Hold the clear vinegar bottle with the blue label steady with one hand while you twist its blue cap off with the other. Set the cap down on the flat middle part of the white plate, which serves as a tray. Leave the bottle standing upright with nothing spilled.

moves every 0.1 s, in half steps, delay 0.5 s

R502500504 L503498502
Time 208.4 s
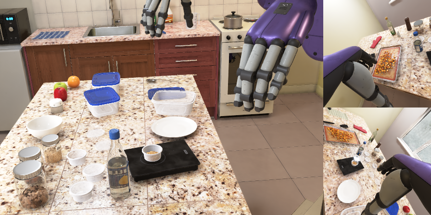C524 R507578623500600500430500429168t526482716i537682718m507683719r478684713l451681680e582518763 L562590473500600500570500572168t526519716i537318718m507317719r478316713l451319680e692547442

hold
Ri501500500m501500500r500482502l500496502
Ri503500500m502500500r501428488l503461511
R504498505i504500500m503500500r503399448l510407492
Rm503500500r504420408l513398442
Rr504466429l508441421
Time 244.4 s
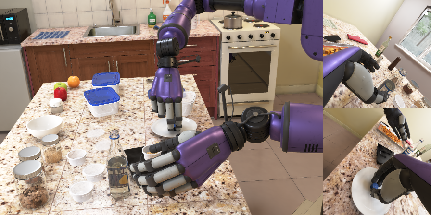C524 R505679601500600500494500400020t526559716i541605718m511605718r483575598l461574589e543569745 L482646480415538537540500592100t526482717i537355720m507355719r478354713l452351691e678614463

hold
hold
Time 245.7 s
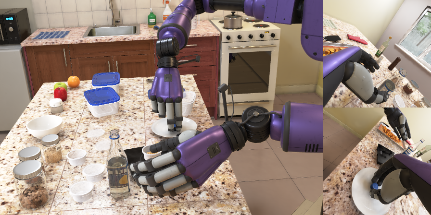C524 R505679601500600500495500400026t526556717i541608719m511608719r482575598l461574589e543569745 L482646480415538537540500592100t526482717i537355720m507355719r478354713l452351691e678614463

R503430507r500500504l502497505
R503432507l501499504
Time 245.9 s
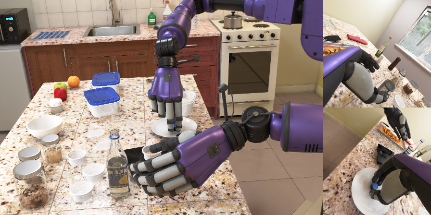C524 R505678601500600500495500400034t526552717i541612719m511612719r483574599l461573590e543569745 L482646480415538537540500592100t526482717i537355720m507355719r478354713l452351691e678614463

R505440508r500500504l501500503
R503456507l500501502
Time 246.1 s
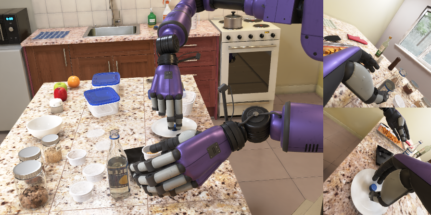C524 R505674601500600500495500400045t526546717i541617719m511618719r483571606l461571595e544566746 L482646480415538537540500592100t526482717i537355720m507355719r478354713l452351691e678614463

R503472507r500499502l500501502
R504486505
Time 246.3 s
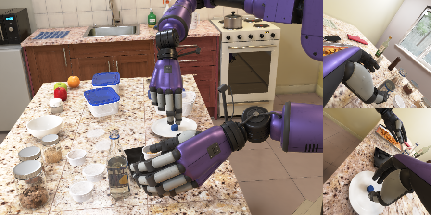C524 R505667601500600500495500400046t526546718i541618720m511618719r483571610l462569598e545561746 L482646480415538537540500592100t526482717i537355720m507355719r478354713l452351691e678614463

R504496505500498500500
hold
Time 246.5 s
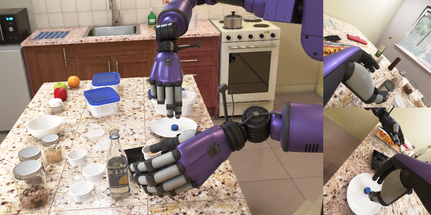C524 R505660601499600500495500400046t526546718i541618720m511618719r483571612l463568602e546557747 L482646480415538537540500592100t526482717i537355720m507355719r478354713l452351691e678614463

hold
hold
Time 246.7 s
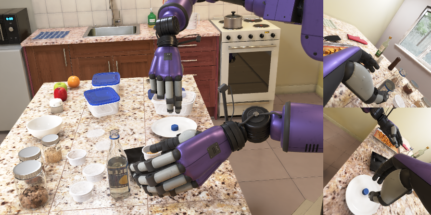C524 R505655601499600500495500400046t526546718i541618720m511618719r483571615l463568603e547554747 L482646480415538537540500592100t526482717i537355720m507355719r478354713l452351691e678614463

hold
R504498505
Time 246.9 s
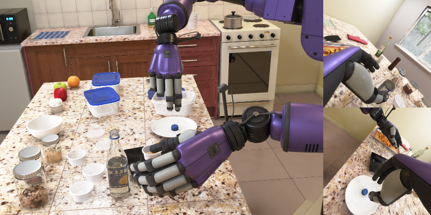C524 R505653601500600500495500400046t526546718i541618720m511618719r483570615l463569604e547554748 L482646480415538537540500592100t526482717i537355720m507355719r478354713l452351691e678614463

hold
hold
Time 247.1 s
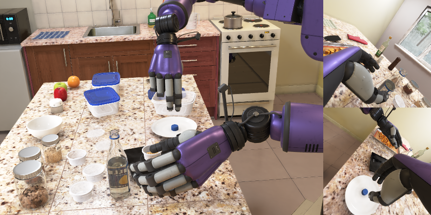C524 R505653601500600500495500400046t526546718i541618720m511618719r483570615l463569604e547554748 L482646480415538537540500592100t526482717i537355720m507355719r478354713l452351691e678614463

hold
hold
hold
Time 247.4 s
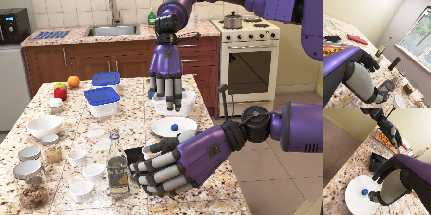C524 R505653601500600500495500400046t526546718i541618720m511618719r483570615l463569604e547554748 L482646480415538537540500592100t526482717i537355720m507355719r478354713l452351691e678614463

hold
hold
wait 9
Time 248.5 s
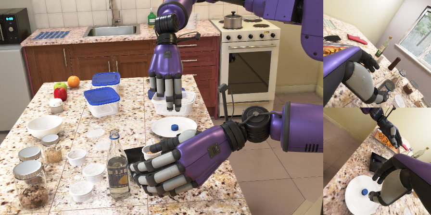C524 R505653601500600500495500400046t526546718i541618720m511618719r483570615l463569604e547555748 L482646480415538537540500592100t526482717i537355720m507355719r478354713l452351691e678614463

hold
hold
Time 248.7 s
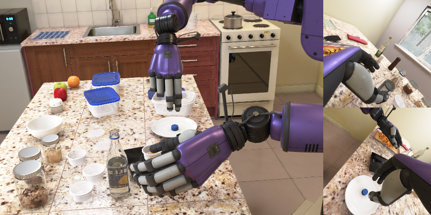C524 R505653601500600500495500400046t526546718i541618720m511618719r483570615l463569604e547555748 L482646480415538537540500592100t526482717i537355720m507355719r478354713l452351691e678614463

hold
hold
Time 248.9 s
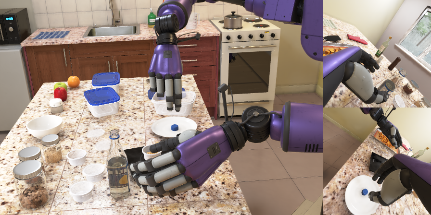C524 R505653601500600500495500400046t526546718i541618720m511618719r483570615l463569604e547555748 L482646480415538537540500592100t526482717i537355720m507355719r478354713l452351691e678614463

done
